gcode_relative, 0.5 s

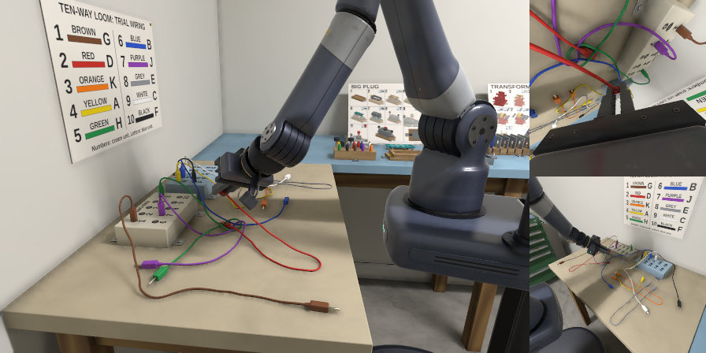R 523 166 91, 75 -30 -59, 58 73 36, 11. Base. Camera 193 771 349, 33 -89 -32, -94 -35 -1

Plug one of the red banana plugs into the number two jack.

G91 G1 X40.3 Y21.8 Z53.6 A25.6 B11.9 C-20.3 S0.0
